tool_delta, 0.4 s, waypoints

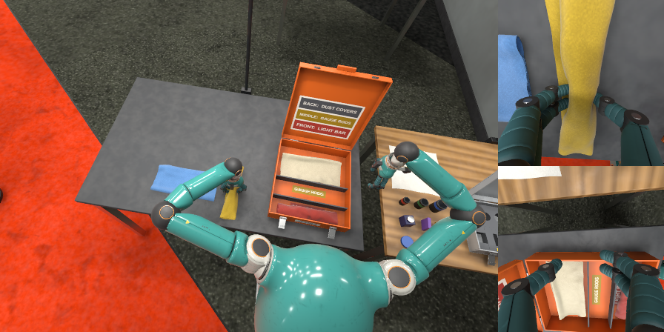R 566 946 453, 2 100 7, -17 8 -98, 55, tips 0 -37 145, 12 36 147, -12 36 146. L -20 1105 448, 0 100 0, 99 0 -13, 29, tips 0 24 146, 12 -22 147, -12 -22 147. Base. Camera 1124, 4 89 46, 100 -5 0

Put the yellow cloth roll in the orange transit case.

R500500500500500500501t500500500i500500500m500500500 L500501482500500500485t500468485i500525490m500525490 B500500500
